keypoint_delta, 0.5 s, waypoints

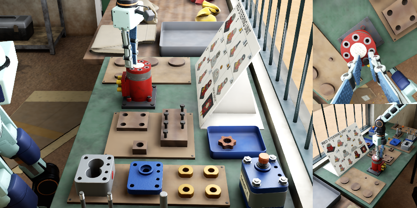R -94 559 1156, -1 100 0, -39 0 -92, 19. Base. Camera 1527, -1 53 85, 100 2 0

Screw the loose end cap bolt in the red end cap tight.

R498499507458500490544500507 B500500500
